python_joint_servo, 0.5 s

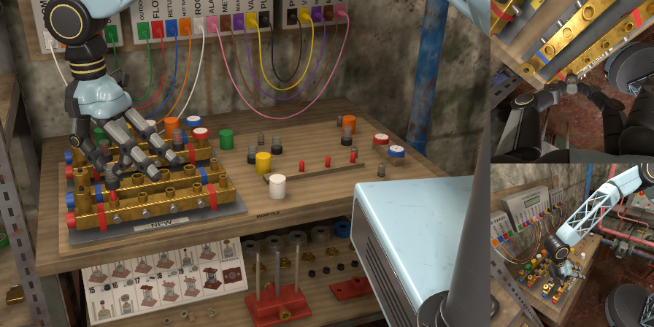R joints -25 59 41 81 -41 59 -165, 568 585 156, -2 -5 -100, -49 -87 5, 15, tips 0 -21 175, 30 126 156, 0 17 177, -30 126 156. Torso joints 589. Camera -328 396 630, 88 -7 -48, -9 -100 -2
arm.servo_j([-0.442, 1.022, 0.710, 1.408, -0.722, 1.034, -2.875])
arm.gripper.move(0.015)
arm.move_thumb(0.000, -0.021, 0.175)
arm.move_index(0.030, 0.126, 0.156)
arm.move_middle(0.000, 0.017, 0.177)
arm.move_ring(-0.030, 0.126, 0.156)
torso.move(0.589)

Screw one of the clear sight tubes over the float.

arm.servo_j([-0.446, 1.035, 0.705, 1.398, -0.726, 1.029, -2.876])
arm.gripper.move(0.001)
arm.move_thumb(0.000, -0.001, 0.166)
arm.move_index(0.030, 0.128, 0.153)
arm.move_middle(0.000, -0.014, 0.161)
arm.move_ring(-0.030, 0.125, 0.157)
